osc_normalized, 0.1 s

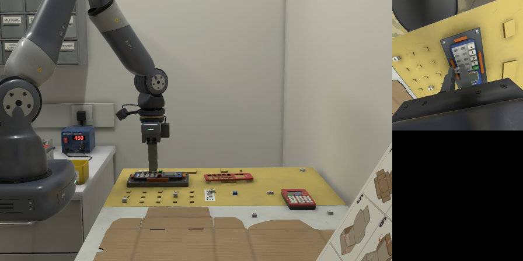R 360 197 53, 1 0 -100, 0 100 0, 13. Base. Camera 467 -1240 393, 1 99 -17, 100 -1 -1

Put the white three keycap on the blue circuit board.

[-0.002, 0.005, -0.023, 0.001, -0.001, -0.007, 0.83, 0.000, 0.000, 0.000]
